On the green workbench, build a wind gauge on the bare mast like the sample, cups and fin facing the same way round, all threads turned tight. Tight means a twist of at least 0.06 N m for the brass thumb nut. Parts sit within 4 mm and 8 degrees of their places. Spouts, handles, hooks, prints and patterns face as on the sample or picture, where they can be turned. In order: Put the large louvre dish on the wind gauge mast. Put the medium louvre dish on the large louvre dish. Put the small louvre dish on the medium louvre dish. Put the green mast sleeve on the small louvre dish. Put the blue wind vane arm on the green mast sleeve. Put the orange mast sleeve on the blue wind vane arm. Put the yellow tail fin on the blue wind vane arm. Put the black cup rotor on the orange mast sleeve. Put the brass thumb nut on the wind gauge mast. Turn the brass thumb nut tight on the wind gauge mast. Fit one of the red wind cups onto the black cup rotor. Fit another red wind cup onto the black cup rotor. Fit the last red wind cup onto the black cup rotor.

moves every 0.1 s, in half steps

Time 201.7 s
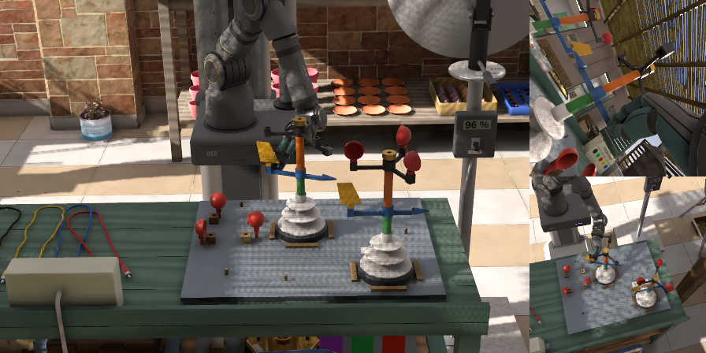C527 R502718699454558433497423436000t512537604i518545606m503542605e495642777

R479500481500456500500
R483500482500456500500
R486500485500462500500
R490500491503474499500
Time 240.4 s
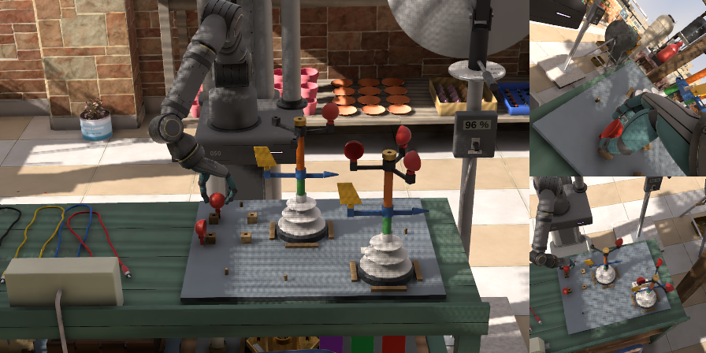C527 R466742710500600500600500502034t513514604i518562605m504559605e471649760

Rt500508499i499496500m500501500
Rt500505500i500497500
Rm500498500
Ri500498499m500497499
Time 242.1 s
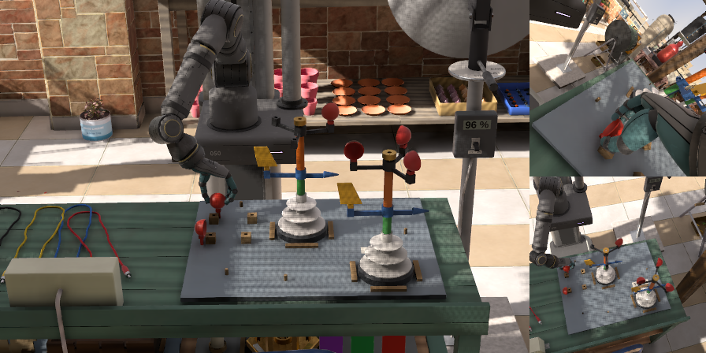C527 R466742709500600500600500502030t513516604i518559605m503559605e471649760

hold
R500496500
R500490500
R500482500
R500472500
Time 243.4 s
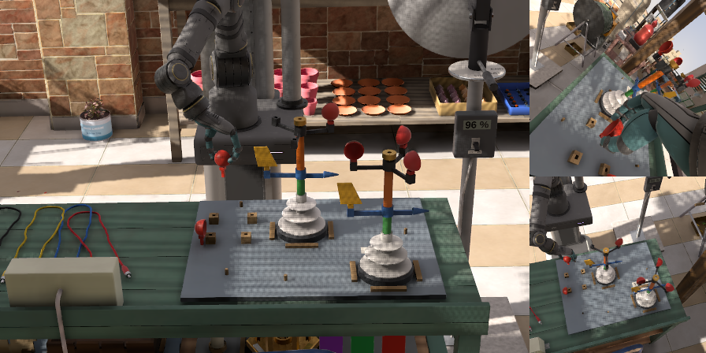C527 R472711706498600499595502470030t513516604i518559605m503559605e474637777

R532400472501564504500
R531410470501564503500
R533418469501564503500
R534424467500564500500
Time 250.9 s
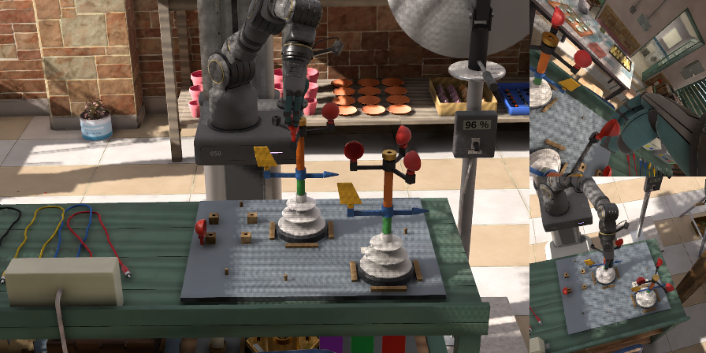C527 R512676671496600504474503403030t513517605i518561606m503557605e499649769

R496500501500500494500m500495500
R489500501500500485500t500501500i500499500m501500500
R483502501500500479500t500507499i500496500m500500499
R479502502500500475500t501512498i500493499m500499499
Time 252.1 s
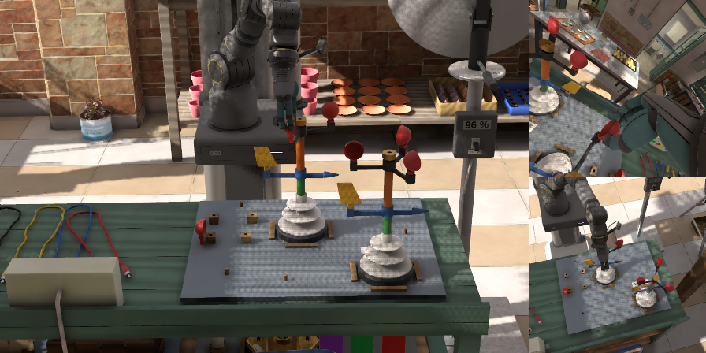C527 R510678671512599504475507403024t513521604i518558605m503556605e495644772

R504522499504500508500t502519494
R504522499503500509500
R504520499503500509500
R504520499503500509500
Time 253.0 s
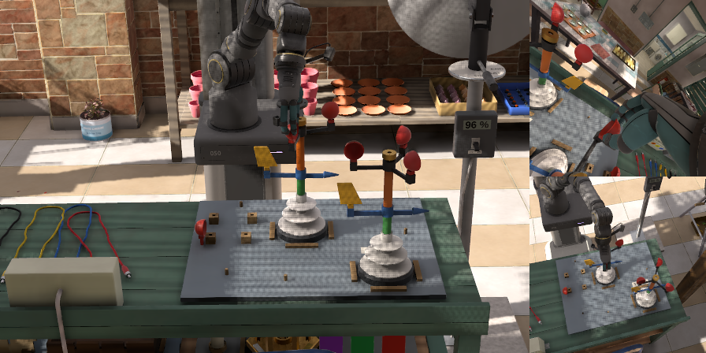C527 R511681671504600505475506403023t514521604i519558605m503557605e497646771

R505508497504500506500
R504502499499500508500
R503496503493500508500
R503494505487500506500
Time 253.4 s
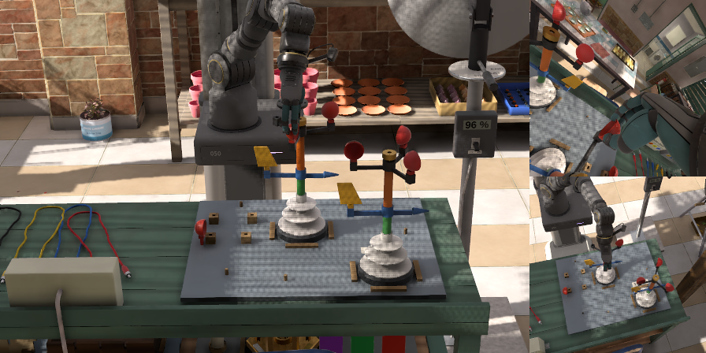C527 R511681671500600505475504403022t513522604i518557605m503557605e498647771

R503494505
hold
Rt502511497i499494499m501492498
Rt502513496m501490497
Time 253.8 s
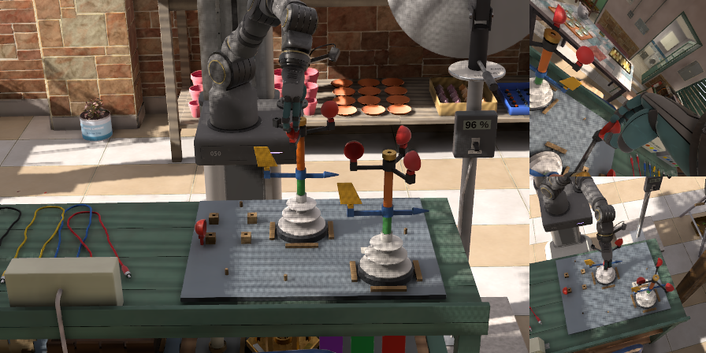C527 R512680672499600500475500403020t512524604i518553604m503558606e499645774

Rt503515496i499495499m501489497
Rt503517495i499493498m501489496
hold
Rt503519494i499490497m501486495
hold
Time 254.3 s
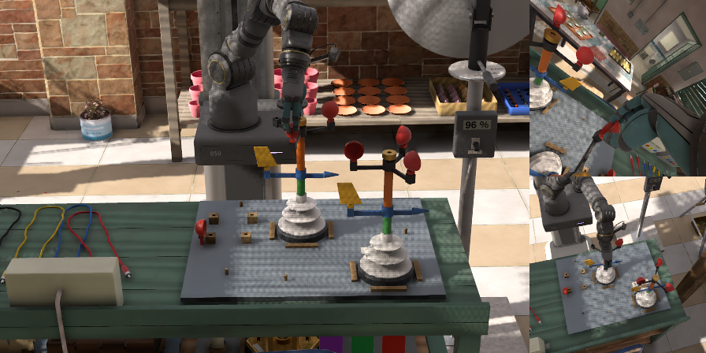C527 R512680672499600500475500403019t513524604i518553604m502558606e499645774

hold
hold
R498500499500492500500t503517494i499495498m501489496
R498500499500482500500t502515496i499497499m501489497
R498500499501476498500t502513496i499498499m502490497
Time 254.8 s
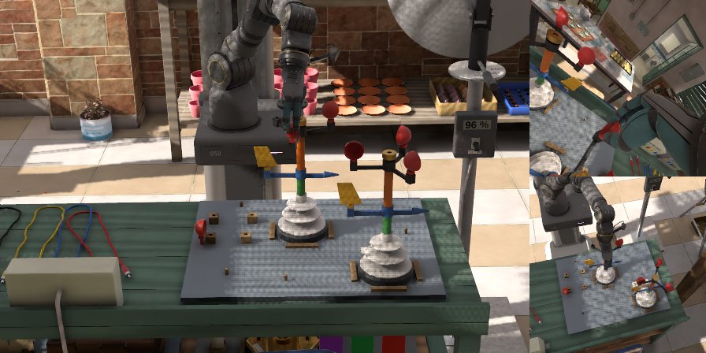C527 R512680672498600500479500402019t513524604i518552604m502558606e498644774

R500500500501474498500t502512497
R504500499501472498500t501511497
R511498499500466500500t500508498i500498500m501491497
R521498498500458500500t499506499i500499500m501492497
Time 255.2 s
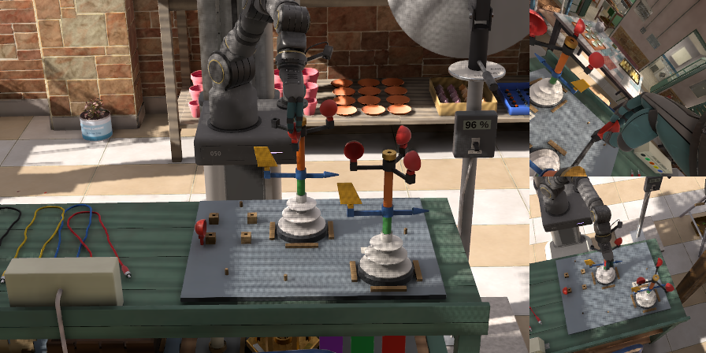C527 R512680672499600500495500400019t514524604i518554605m503558606e496643774

R528500498500448500500
R533500502500442500500m501491497
R534500505501440498500t499507498
R533500508501440498500t499508498m501490497
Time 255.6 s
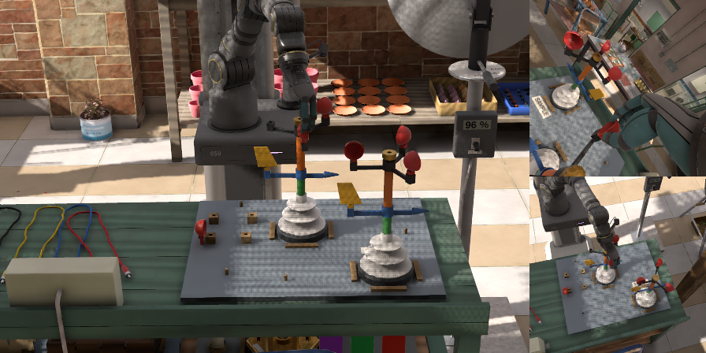C527 R518680672498600500525500403020t514523604i518554605m503557606e492643773

R532500510501440498500t499509497i499498499m501490496
R531500514500440500500t499510497i499497499
R531500516500438500500
R527500519501438498500m501491497
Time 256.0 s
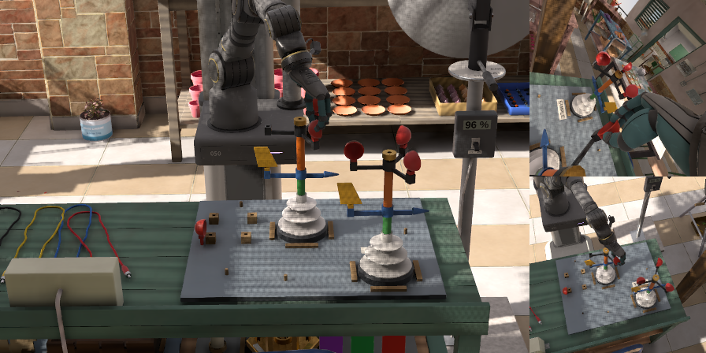C527 R523680674498600499555500417020t514524604i518554605m502557606e489643770

R525500521501440498500t499509498
R521500519501448498500
R515500518500460500500
R509498511500476500500m501490496
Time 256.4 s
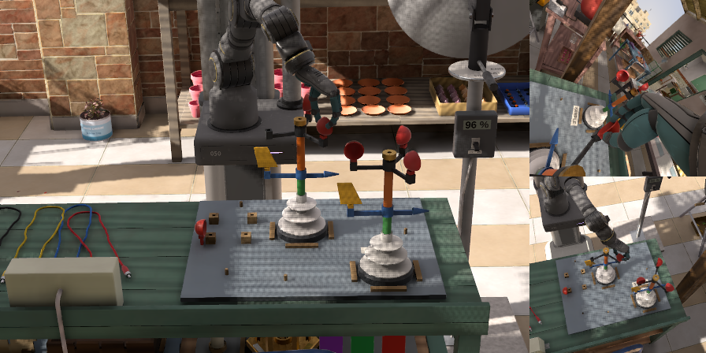C527 R527680677499600499578500437019t514524604i518554605m502557606e487645767

hold
R499500502
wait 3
Rt499505499i500499500m501495498
R498498499t500499500i500499500m500499500
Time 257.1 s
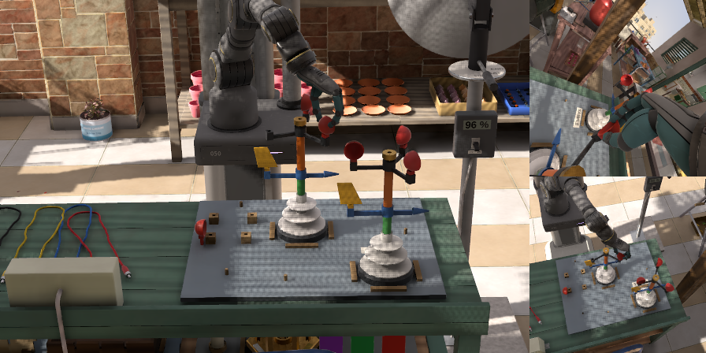C527 R528680678499600499581500441020t514523604i518554605m502557606e487646766

Ri500501500m500501500
Rt500498500i500502500m500502500
Rt500498500i500503500m500503500
Rt500497500i500503500m500503500
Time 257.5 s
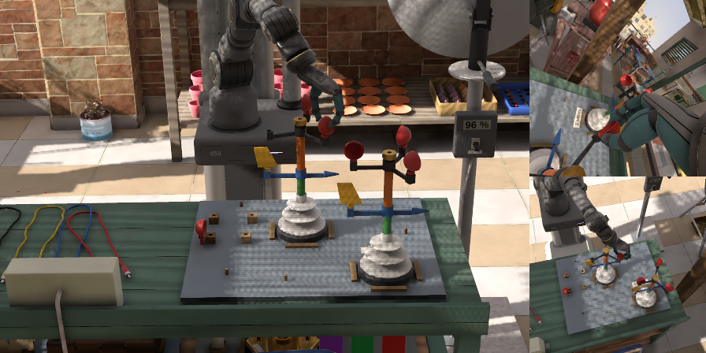C527 R528680678499600499581500441025t514521604i518556605m502560606e487646766

Rt500492500i500510500m500508499
Rt499487500i500515500m501512499
R497498501
hold
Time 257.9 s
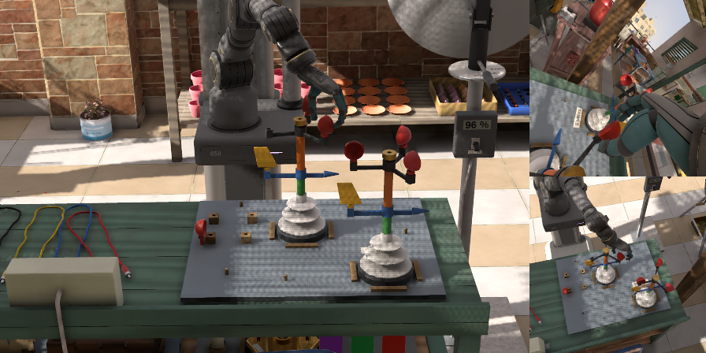C527 R528680678499600499581500441049t513509604i518570605m503571605e487646766

hold
Ri499501501m501500500
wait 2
R498498499
hold
R498496499
R498494499
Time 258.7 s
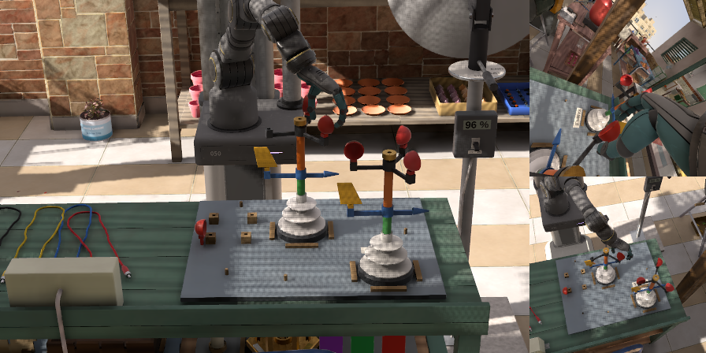C527 R528680678499600499581500441052t513507604i517572606m504572605e487646766

hold
hold
hold
R497486501
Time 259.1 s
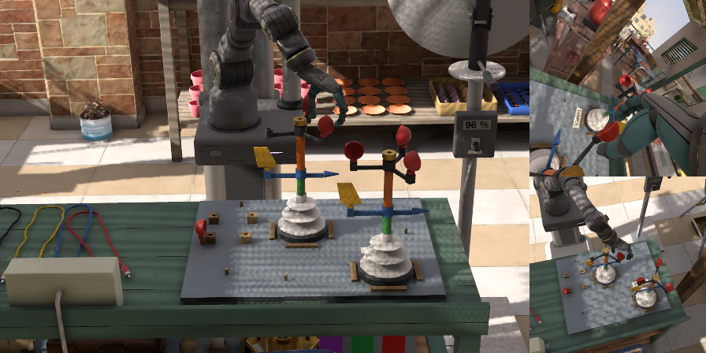C527 R528679678499600499581500441052t513507604i517572606m504572605e487646766

R496472501
R488462498
R475462494500504500500
R446470485500508500500
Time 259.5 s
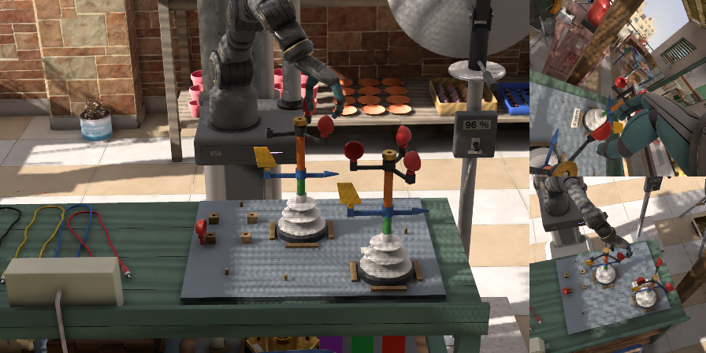C527 R526674677499600499580500441052t513507604i517572606m504572605e487647765

R416480479501514498500
R390500475501520498500e473490504
R375520479503526499500
R371544482502534501500
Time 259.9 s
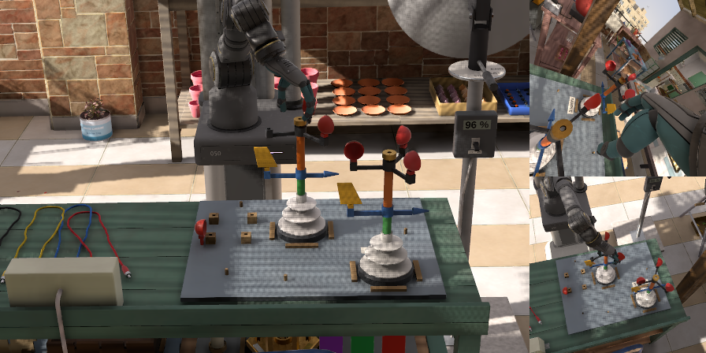C527 R509674674500600500573500432052t513507604i517572606m504572605e483646765

R372558486502540501500
R378574493500546500500
R383582498500552500500
R388590502500558500500
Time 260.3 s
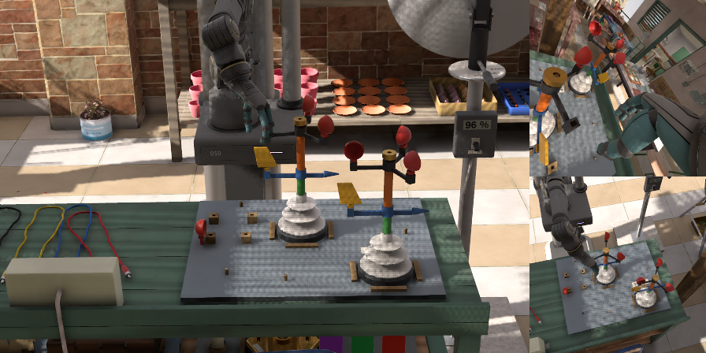C527 R490686672500600500553500415052t513507604i517572606m504572605e479641770

R395594506500562500500
R401600508500562500500
R404604511500562500500
R409608515500558500500
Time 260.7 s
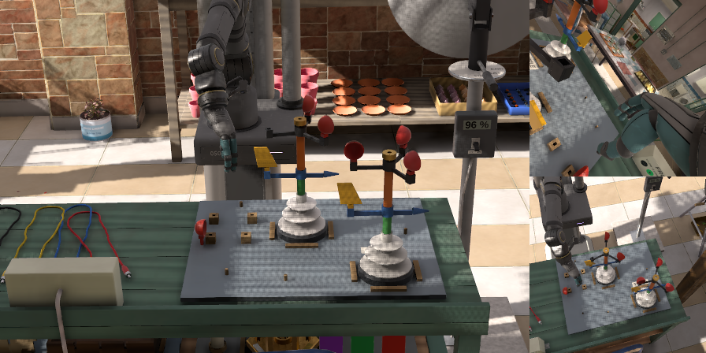C527 R474702673501600500520500402052t513507604i517572606m504572605e478639774

R413612516500554500500
R421618519499546502500
R429618519499538502500
R441610519499530502500
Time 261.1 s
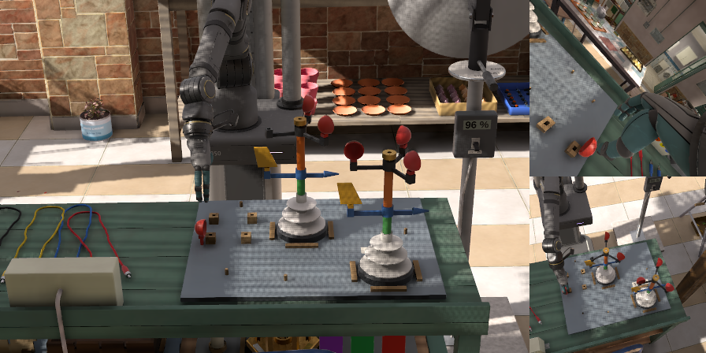C527 R461721676500600500495500400052t513507604i517572606m504572605e477640771

R459596516500522500500
R475570511500516500500
R490546505
R497524503
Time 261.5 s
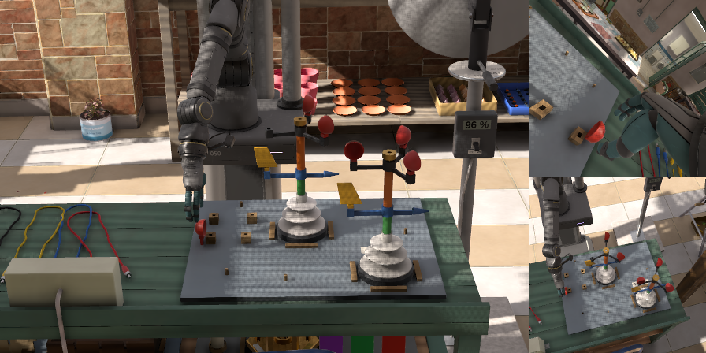C527 R457733678500600500486500401052t513507604i517572606m504572605e476643768

hold
hold
R498500499
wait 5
R504516499t500506500i500497500m500495500
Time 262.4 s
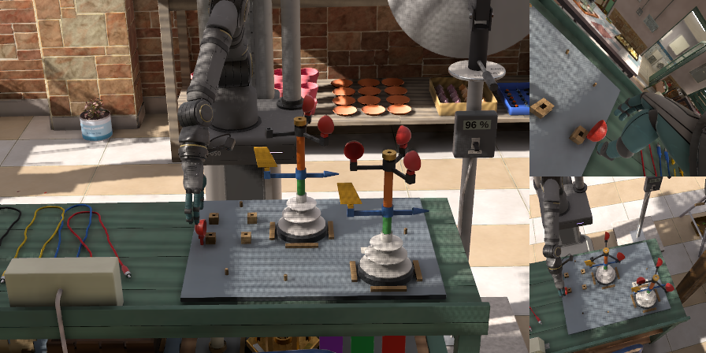C527 R457733678500600500486500401052t513507604i517572606m504572605e476643767

R511534499
R513544498502498501500i500497500m500495500
R513542498t500504500i500496500m500495500
R509530499t500504500i500496500m500495500
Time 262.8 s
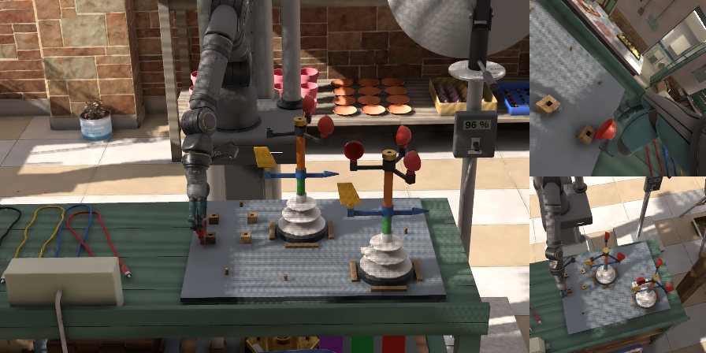C527 R459739678500600500487500401041t513513604i517568606m504566605e475645765

R506522500t500504500i500495500m500495500
Rt500504500i500495500m500495500
Rt500504500i500494500m500495500
Rt500499500i500499500m500495500
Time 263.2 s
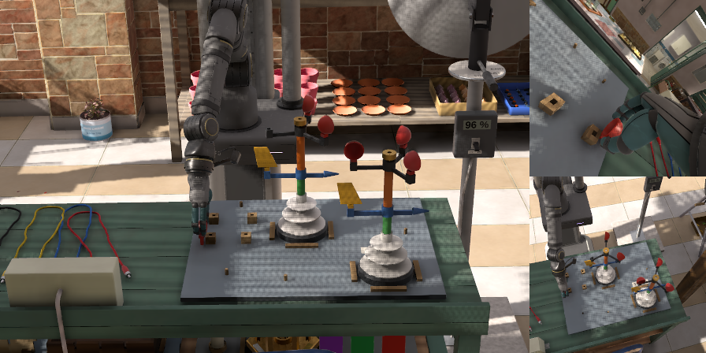C527 R460742678500600501487501401033t513516605i517563606m504560605e475646763

Rt500501500i500498500m500499500
Rt500506499i500496499
Rt500506499
Rt500506499m500499499
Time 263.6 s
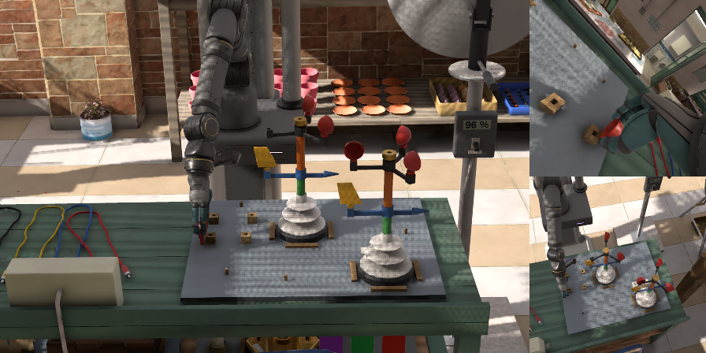C527 R460742678500600501487501401031t513516604i518561605m504560606e475646763

Rm500498499
hold
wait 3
R501502498
hold
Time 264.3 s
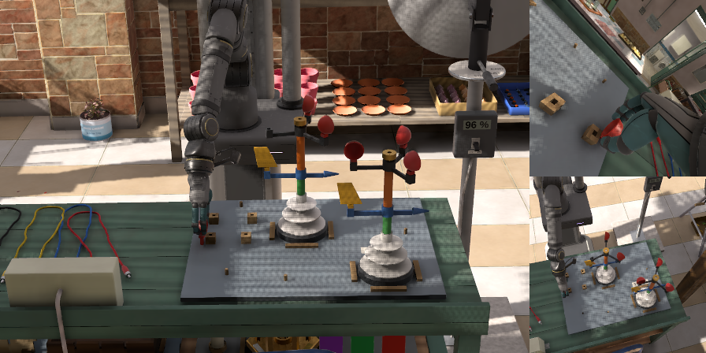C527 R460742678500600501487501401031t513517604i518561605m504559605e475646763

hold
hold
Rt499506499i500496499
hold
Rm500498500
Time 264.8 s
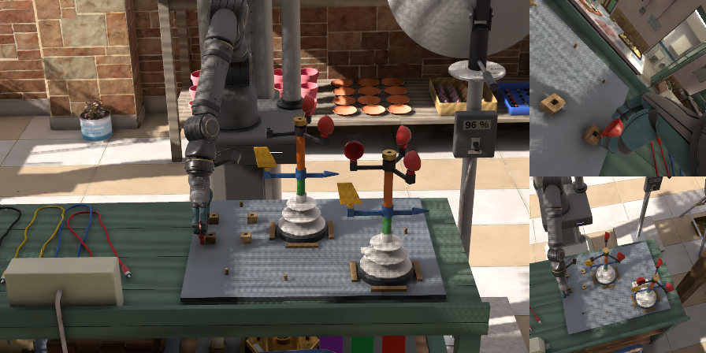C527 R460742678500600501487501401031t513517604i518560605m504559605e475646763

R498500499i500497500
hold
hold
R498496499
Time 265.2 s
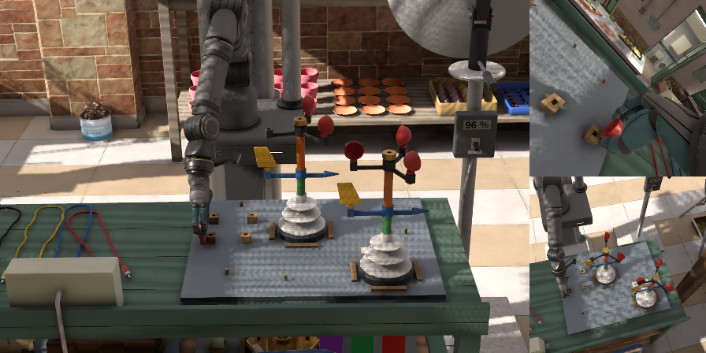C527 R460742678500600501487501401031t513517604i518561606m503559605e475646763

R500490500
R500482500
R500472500
R499460497
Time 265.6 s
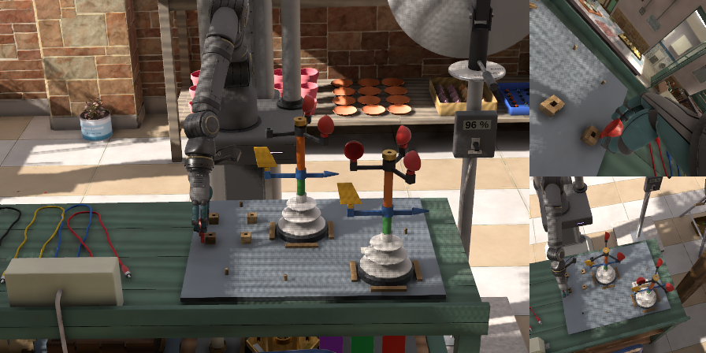C527 R460740678500600501487501401031t513517604i518561606m503560606e476645764

R497448495500504500500
R497430491500508500500e540488519
R495410488500514500500e549488524
R499388489502522501500e553488530
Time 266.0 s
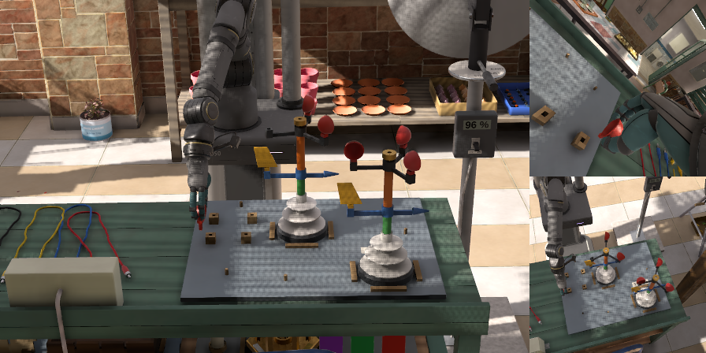C527 R459730676500600501484501401031t513517604i518561606m503560606e481643767

R502374492503530499500e553488532
R511366499504540499500
R520364504504548499500t501506499i499497499m500497499
R530374510504556499500
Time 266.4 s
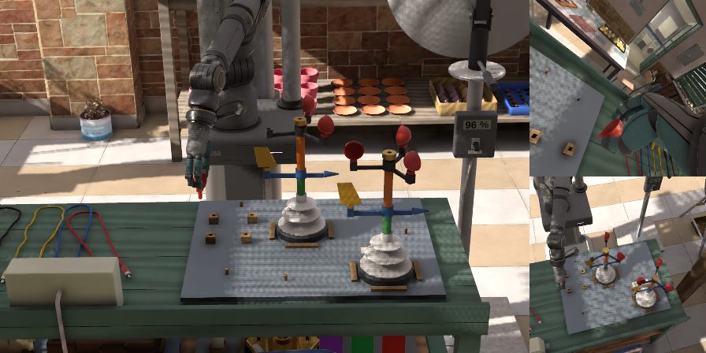C527 R461709676501600502465503406030t513517604i518561605m503559606e490642773

R537386514503560499500
R545400517503562499500
R551412518503564499500
R559422519503564497500
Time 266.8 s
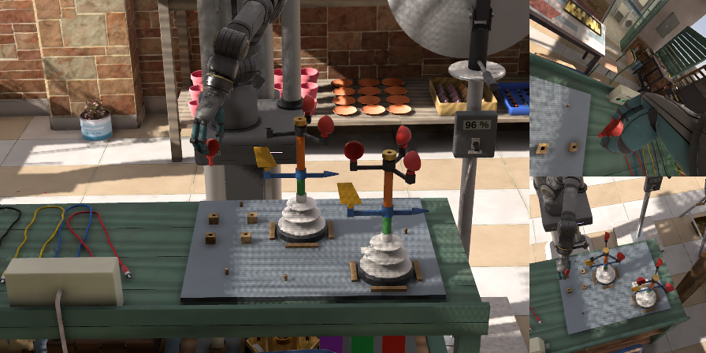C527 R468692679503600503436505423030t514517604i517561605m503559605e498643775

R565430519503564497500
R572436517503562497500
R577442514503558499500
R578450512503550499500
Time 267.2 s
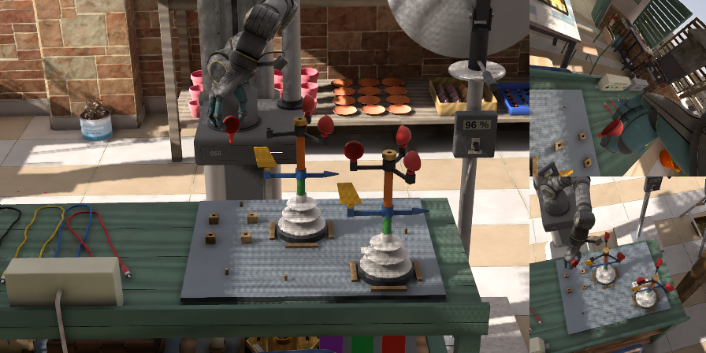C527 R480680681506600503414506450030t514517604i517561605m503559605e504649772

R577458510501542498500
R572468506501534498500
R566478504501526498500
R554488503503518499500
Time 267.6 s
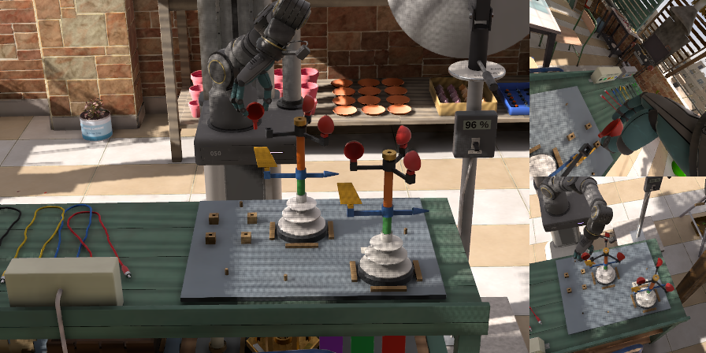C527 R492674683507600502405507470030t514517604i517561605m503559605e503655765

R540496500503512499500
R525502502501508498500t499506499m501497499
R513504500
hold
